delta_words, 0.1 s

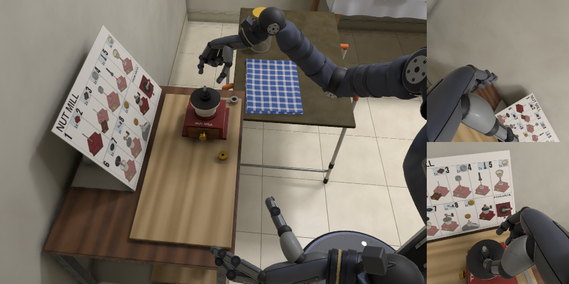R -13 688 773, -37 79 -49, -81 -1 59, 31, tips 15 15 125, 15 79 126, 6 43 74, -10 40 66, -21 39 59. L 47 538 233, -60 9 80, 75 -29 59, 96, tips 15 12 123, 21 -106 124, 4 -106 125, -13 -107 122, -28 -104 102. Base. Camera 900, -1 80 61, 100 1 0

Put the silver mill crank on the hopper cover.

R right 0 open 3t500498501i501504501m500500505r500500500l500500500 L right 0
